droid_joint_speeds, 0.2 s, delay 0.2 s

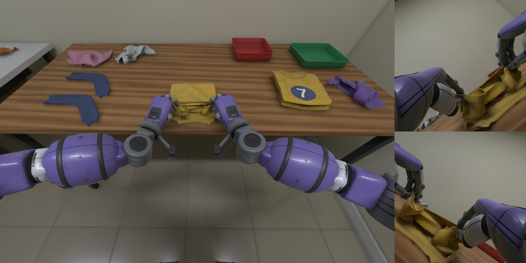R joints 73 42 -72 108 -42 -45 96, 605 -62 50, 74 23 -63, 61 18 77, 0, tips 18 51 120, 22 64 127, 3 53 123, -13 52 122. L joints 85 46 -90 110 -41 -56 106, 600 88 50, 75 -18 -64, -62 14 -77, 0, tips 17 -51 120, 24 -62 127, 3 -56 124, -12 -52 122. Torso joints 342. Base. Head 0 52. Camera 185 0 435, 62 0 -78, 0 -100 0

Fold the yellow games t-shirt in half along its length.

[-0.10, -0.03, 0.01, -0.09, -0.27, 0.02, 0.15, 1.00, 0.000, 0.000, 0.000, 0.000, 0.000, 0.000, 0.000, 0.000, 0.000, 0.000, 0.000, 0.000, -0.03, -0.03, -0.10, -0.09, -0.21, -0.06, 0.17, 1.00, 0.000, 0.000, 0.000, 0.000, 0.000, 0.000, 0.000, 0.000, 0.000, 0.000, 0.000, 0.000, 0.007, 0.000, 0.000, 0.00, 0.00, 0.00]
